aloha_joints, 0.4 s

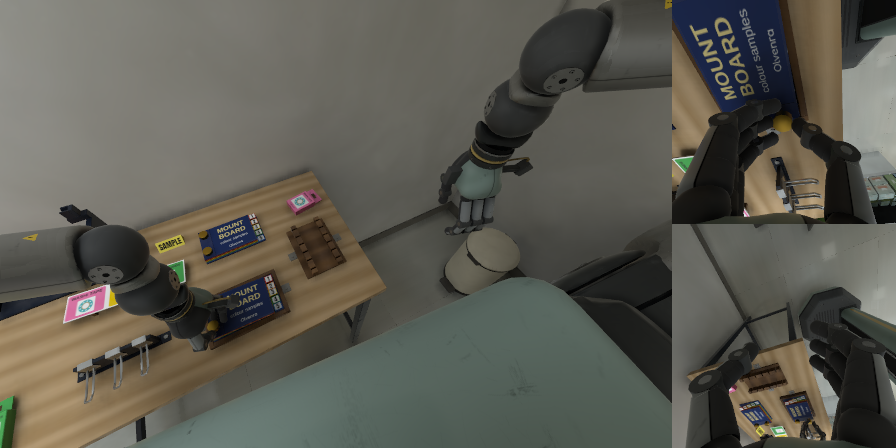R joints -2 117 6 140 -70 19 -24, 334 -377 229, 0 0 -100, -98 18 0, 60, tips 0 -39 145, 23 38 146, 0 38 146, -23 38 146. L joints 96 41 -117 134 -70 -13 166, 352 179 58, 1 0 -100, -97 24 -1, 20, tips 0 18 144, 23 -13 145, 0 -20 147, -23 -13 145. Torso joints 759. Base. Head -22 55. Camera 121 -28 655, 53 -21 -82, -37 -93 0
[1.671, 0.716, -2.036, 2.331, -1.227, -0.224, 2.890, 0.16, 0.000, 0.018, 0.144, 0.023, -0.013, 0.145, 0.000, -0.020, 0.147, -0.023, -0.013, 0.145, -0.036, 2.048, 0.098, 2.443, -1.223, 0.336, -0.426, 0.47, 0.000, -0.039, 0.145, 0.023, 0.038, 0.146, 0.000, 0.038, 0.146, -0.023, 0.038, 0.146, 0.759, 0.000, 0.000, 0.000, -0.380, 0.961]

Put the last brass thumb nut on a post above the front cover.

[1.649, 0.719, -2.043, 2.315, -1.210, -0.241, 2.868, 0.04, 0.000, 0.013, 0.142, 0.023, -0.013, 0.145, 0.000, -0.011, 0.144, -0.023, -0.012, 0.145, -0.036, 2.048, 0.098, 2.442, -1.223, 0.336, -0.427, 0.48, 0.000, -0.040, 0.145, 0.023, 0.038, 0.146, 0.000, 0.038, 0.146, -0.023, 0.039, 0.146, 0.759, 0.000, 0.000, 0.000, -0.379, 0.961]
